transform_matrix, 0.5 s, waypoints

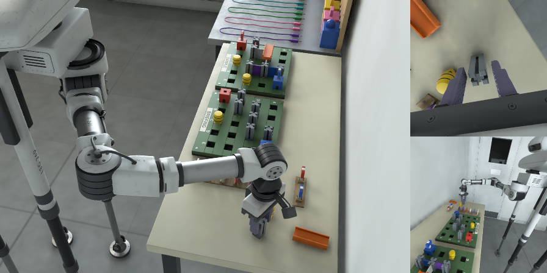R 751 -182 872, 0 -1 -100, -50 -86 0, 41. Base. Camera 760 -872 1807, -16 71 -69, 98 22 0
matrix: 0.863 -0.504 0.002 0.751 -0.504 -0.863 -0.005 -0.182 0.004 0.004 -1.000 0.872; gripper: 0.041
base: 0.000 0.000 0.000

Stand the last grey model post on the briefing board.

matrix: 0.863 -0.504 0.002 0.751 -0.504 -0.863 -0.005 -0.182 0.005 0.003 -1.000 0.872; gripper: 0.001
base: 0.001 0.000 0.000
